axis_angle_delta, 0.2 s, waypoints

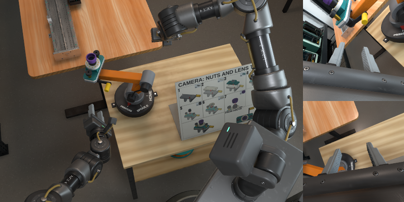R 592 -404 331, 36 -36 -86, -71 -71 0, 61. L 646 -28 203, 73 -60 -33, -53 -20 -82, 42. Base. Camera 125 286 1308, 29 -39 -87, -79 -61 0

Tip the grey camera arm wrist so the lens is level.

right position: -1.8 -3.6 1.5; rotation: -0.16 -0.22 0.96 22.9
left position: 1.5 -5.3 -2.0; rotation: -0.29 -0.57 -0.77 18.2
base: 0.0 0.0 0.0
